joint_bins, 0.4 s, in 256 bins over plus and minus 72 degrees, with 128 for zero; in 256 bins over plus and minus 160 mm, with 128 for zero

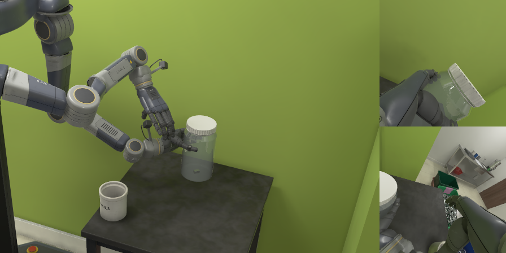R joints -27 74 -73 58 32 -107 104, 483 157 1032, 0 0 -100, 86 -50 0, 96, tips 15 -25 116, 21 118 116, 4 119 118, -13 120 114, -28 116 93. L joints -12 8 9 60 70 51 28, 582 319 911, 99 11 0, 11 -99 0, 96, tips 15 10 122, 21 -113 119, 4 -113 120, -12 -114 118, -28 -108 99. Torso joints 671. Camera 1005 -1248 1934, -24 82 -51, 94 32 7

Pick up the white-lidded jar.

128 128 128 128 128 128 128 255 128 128 128 128 128 128 128 128 128 128 128 128 128 128 128 115 110 117 146 136 137 125 250 127 128 128 128 128 128 128 128 128 128 128 128 127 129 129 128
